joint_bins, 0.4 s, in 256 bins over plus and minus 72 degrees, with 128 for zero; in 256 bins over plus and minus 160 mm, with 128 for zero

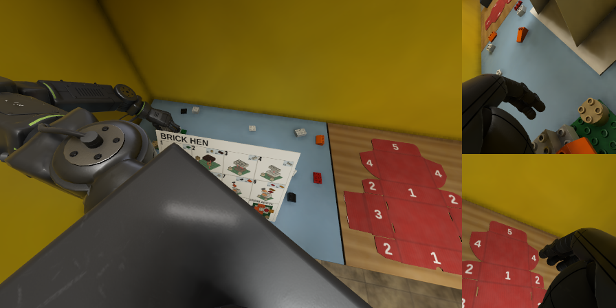R joints -3 116 17 119 -84 58 -140, 461 -332 1262, 0 0 -100, 100 0 0, 81, tips 13 -10 103, 18 89 104, 3 90 105, -11 90 102, -24 88 86. L joints 83 112 -123 96 140 -45 -113, 246 520 928, 12 7 -99, -52 85 0, 58, tips 13 -4 104, 20 -75 105, 6 -75 105, -9 -35 53, -18 -34 48. Torso joints 835. Base. Head 40 61. Camera 101 43 1487, 37 31 -88, 65 -76 0

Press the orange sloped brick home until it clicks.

127 129 129 128 128 128 128 255 128 128 128 128 128 128 128 128 128 128 128 128 128 128 128 133 123 118 122 134 130 121 185 128 128 128 128 128 128 128 128 128 128 128 128 128 128 129 128 128 128 128 128 128
